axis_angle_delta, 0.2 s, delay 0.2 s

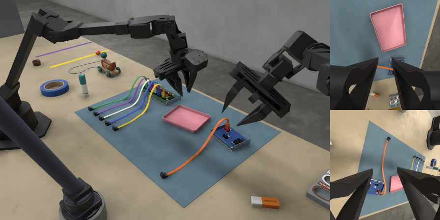R 343 -169 977, -24 50 -83, -17 82 55, 45. L 408 25 950, 14 -15 -98, 95 -26 17, 25. Camera -178 -422 1350, 63 57 -53, 66 -75 -3

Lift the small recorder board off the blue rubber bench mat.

right position: 0.6 0.1 0.7; rotation: 0.99 0.00 -0.16 13.8
left position: 2.2 -2.9 -2.8; rotation: 0.08 -0.28 -0.96 38.3; gripper: 2.0
